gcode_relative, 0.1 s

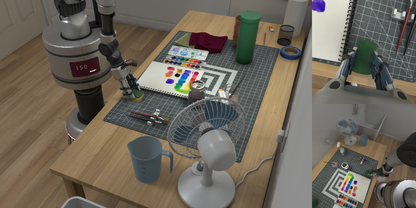R 348 183 37, 23 29 -93, 72 -69 -4, 46. Camera 1621 -115 1032, -73 24 -64, 34 94 -4

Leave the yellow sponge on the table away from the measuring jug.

G91 G1 X12.0 Y19.1 Z0.7 A0.0 B0.0 C0.0 S44.3
